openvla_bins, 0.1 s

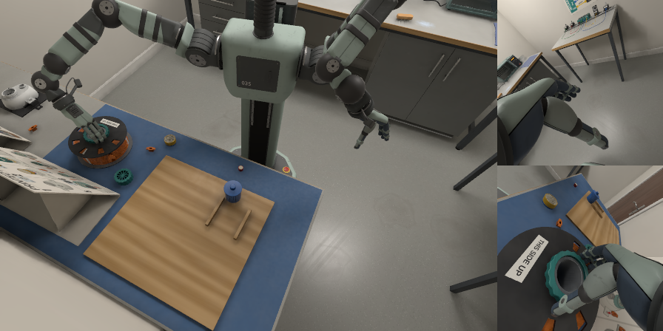R -548 -119 951, -2 58 82, 82 48 -32, 81, tips 12 -12 103, 18 89 104, 4 88 105, -11 83 103. L 358 -70 780, 8 78 62, -93 28 -22, 81, tips 13 10 103, 18 -89 104, 3 -89 105, -11 -90 102. Base. Camera 1631, 2 -57 -82

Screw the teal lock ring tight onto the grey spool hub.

128 129 128 130 124 124 255 128 129 128 128 128 128 128 128 128 128 128 128 128 129 128 128 128 128 255 128 128 128 128 128 128 128 128 128 128 128 128 128 128 128
